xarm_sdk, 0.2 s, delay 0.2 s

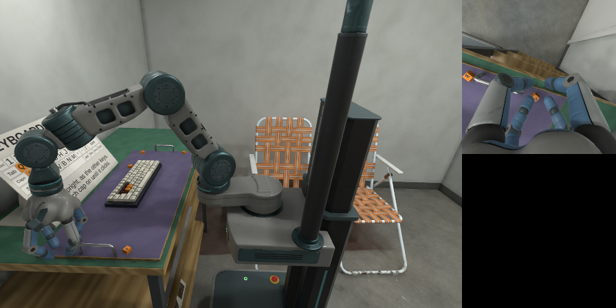R 585 253 55, 4 9 -100, 92 -39 0, 36, tips 0 -28 157, 27 0 158, 0 28 158, -27 0 158. Base. Camera 161 675 529, 1 -90 -43, -100 -2 2
arm.set_servo_cartesian([585.4, 253.1, 54.6, -180.0, -5.5, 67.3])
arm.set_gripper_position(191)
arm.move_thumb(0.0, -27.5, 157.2)
arm.move_index(27.5, 0.0, 157.6)
arm.move_middle(0.0, 27.6, 157.9)
arm.move_ring(-27.2, 0.0, 157.8)
base.move(0.0, 0.0, 0.0)

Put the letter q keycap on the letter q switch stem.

arm.set_servo_cartesian([589.0, 251.2, 35.5, -179.9, -5.8, 67.4])
arm.set_gripper_position(189)
arm.move_thumb(0.0, -27.3, 157.6)
arm.move_index(27.9, 0.0, 157.5)
arm.move_middle(0.0, 27.0, 158.0)
arm.move_ring(-26.7, 0.0, 157.8)
base.move(0.1, 0.0, 0.0)
